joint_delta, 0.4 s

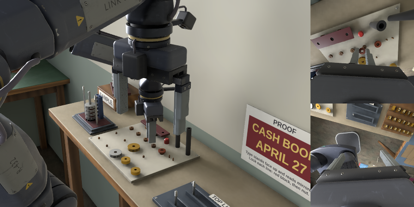R joints -5 -24 1 103 -20 102 3, 232 -307 299, 0 0 -100, 0 -100 0, 110. L joints -25 62 7 61 -25 69 0, 554 -51 33, 0 0 -100, -65 -76 0, 20. Torso joints 490. Camera -198 -657 567, 72 56 -41, 62 -79 0

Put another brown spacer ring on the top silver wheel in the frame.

L553390483570515517500481
